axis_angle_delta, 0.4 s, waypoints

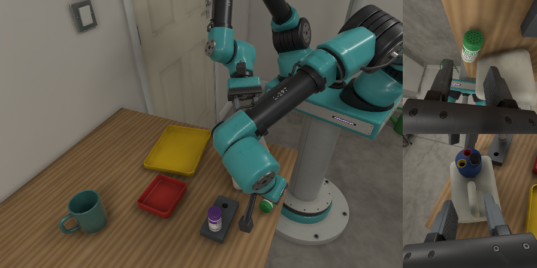R 568 -37 169, 53 59 -60, 74 -67 0, 42. L 705 134 80, -50 -4 -87, 8 -100 0, 48. Camera 1104 337 606, -54 -57 -62, -70 71 -6

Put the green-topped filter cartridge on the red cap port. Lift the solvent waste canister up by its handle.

right position: 2.9 2.6 -3.8
left position: -1.6 -0.2 -5.3; rotation: 0.02 -0.09 1.00 0.5; gripper: 4.8
